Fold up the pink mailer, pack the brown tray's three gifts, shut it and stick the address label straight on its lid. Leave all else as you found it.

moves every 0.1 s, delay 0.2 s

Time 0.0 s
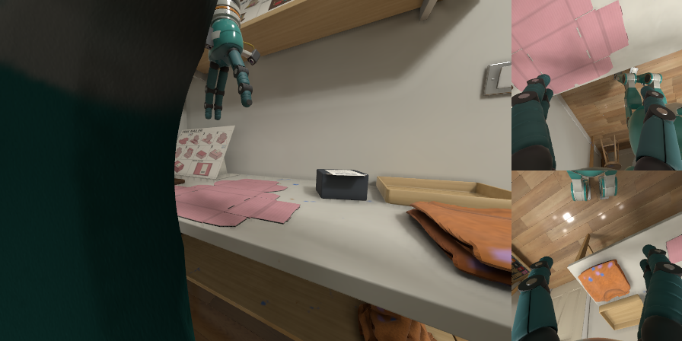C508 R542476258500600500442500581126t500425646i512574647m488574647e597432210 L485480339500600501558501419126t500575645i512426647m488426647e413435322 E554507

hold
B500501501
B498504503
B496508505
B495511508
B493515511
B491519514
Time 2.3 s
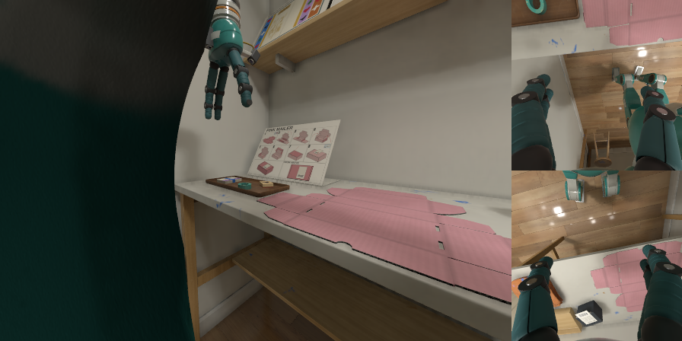C508 R542476258500600500442500581126t500425646i512574647m488574647e597432210 L485480339500600501558501419126t500575645i512426647m488426647e413435321 E554507

B486531523
B486528521
B487525519
B489523516
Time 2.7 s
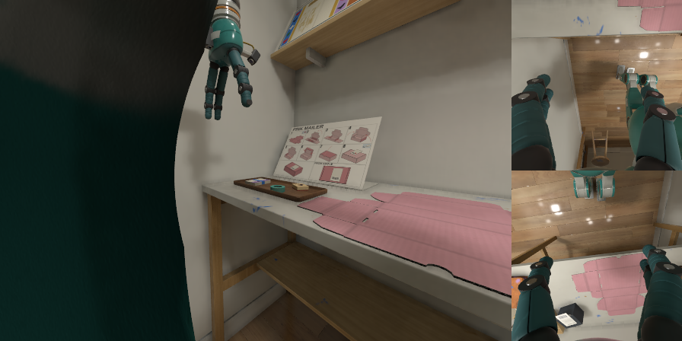C508 R542476258500600500442500581126t500425646i512574647m488574647e597432210 L485480339500600501558501419126t500575645i512426647m488426647e413435321 E554507

B491520514
B493516512
B495512509
B496509506
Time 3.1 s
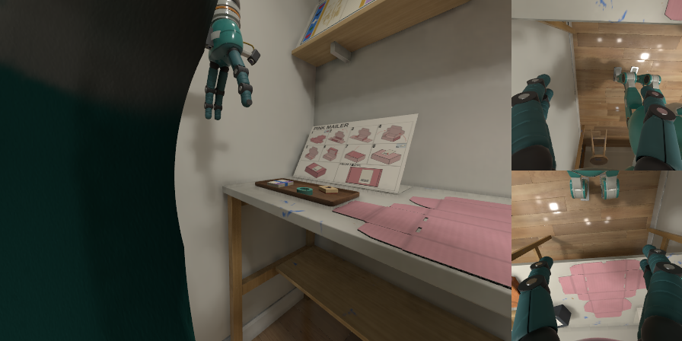C508 R542476258500600500442500581126t500425646i512574647m488574647e598432210 L485480339500600501558501419126t500575645i512426647m488426647e413435321 E554507

B498505504
hold
hold
hold
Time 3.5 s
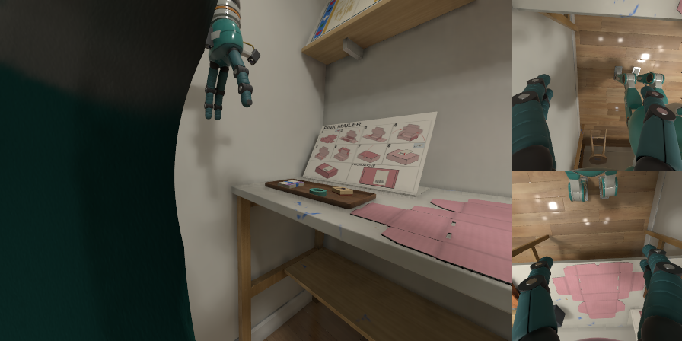C508 R542476258500600500442501581126t500425646i512574647m488574647e598432210 L485480339500600501558501419126t500575645i512426647m488426647e413435321 E554507

hold
hold
R500498500 L500498500
R500492499e501504507 L500492500e499489496
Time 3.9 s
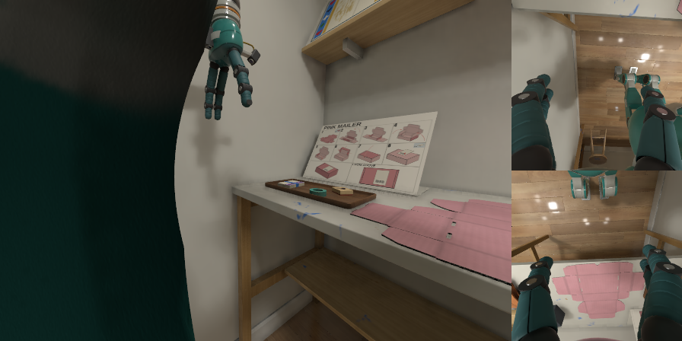C508 R542476258500600500442500581126t500425646i512574647m488574647e597432210 L485480339500600501558501419126t500575645i512426647m488426647e413435322 E554507

R499483499501500499500e501502510 L499483499501500499500e498478493
R499476500e499495509 L499476499e497473495
R499473500e497489506 L499473499e499473498
R500475500e496487503 L500475500e499475500
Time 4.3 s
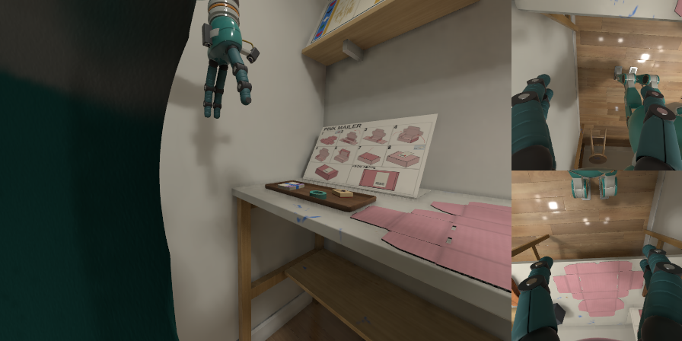C508 R542475257501600500442500581126t500425646i512574647m488574647e597435212 L484479339500600501558501419126t500575645i512426647m488426647e412433320 E554507

R500479500e496487501 L500478500e500477502
R500483501e496489500 L501482501e499478503
R501490501e498493499 L501490501e500480505
R502499501499500501500e500502500 L501499501499500501500e502488504
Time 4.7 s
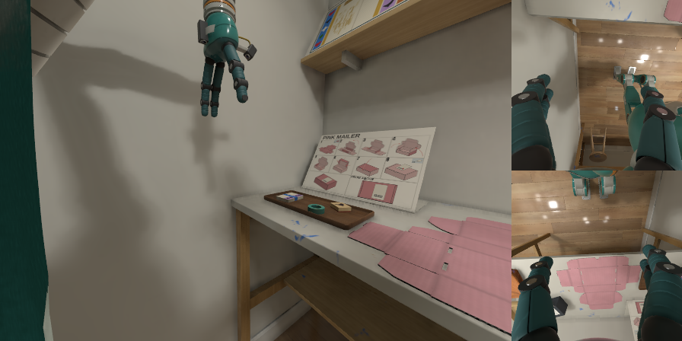C508 R541475256501600501442500581126t500425646i512574647m488574647e595441212 L483479338501600502558501419126t500575645i512426647m488426647e411433319 E554507

Re501506502
L501502500
hold
hold
